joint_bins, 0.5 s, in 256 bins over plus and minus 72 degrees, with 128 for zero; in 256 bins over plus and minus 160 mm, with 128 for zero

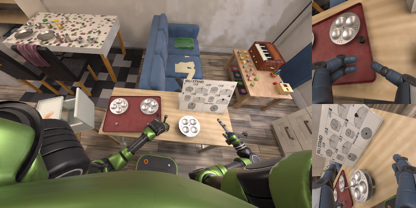R joints 66 -8 88 90 -99 56, 414 -423 175, 80 20 -57, -36 -60 -71, 126, tips 0 -75 146, 12 74 147, -12 74 147. L joints -38 -13 100 8 -53 103, 425 23 91, 55 22 -80, -10 -94 -33, 26, tips 0 22 130, 12 -21 130, -12 -21 131. Torso joints 762. Base. Camera 98 8 971, 48 7 -87, 14 -99 0

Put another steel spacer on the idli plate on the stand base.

128 128 128 128 128 128 255 128 128 128 128 128 128 128 128 128 140 115 123 120 157 114 54 128 128 128 128 128 128 128 128 128 128 128 128 128
